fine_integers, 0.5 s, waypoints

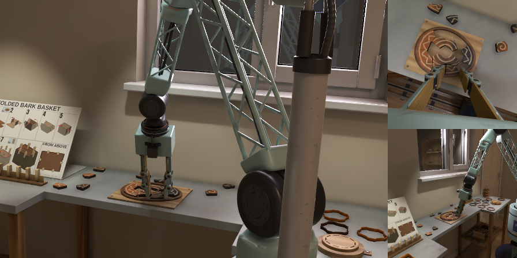R 499 -466 47, 6 -30 -95, -98 -20 0, 50. Base. Camera -64 946 586, 29 -93 -21, -95 -31 5
49928,-46595,4741,22666,-18462,3562,5040,0,0,0

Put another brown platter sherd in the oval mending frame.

45960,-50988,7537,23456,-18180,2800,5637,-16,0,0
